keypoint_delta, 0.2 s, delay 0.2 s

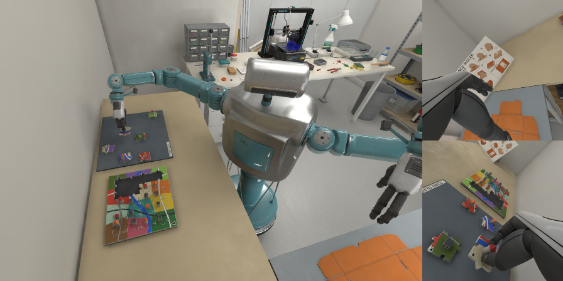R -403 686 821, -1 100 0, 15 0 -99, 2, tips 15 35 124, 16 61 126, 7 44 67. L 454 451 292, 0 100 0, 59 0 81, 96, tips 15 12 123, 21 -106 124, 4 -106 125. Base. Camera 1578, 3 68 74, 100 -5 0

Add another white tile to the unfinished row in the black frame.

R537495402509500493491499503t500506498i500495498m500501497 L500500500 B500500500
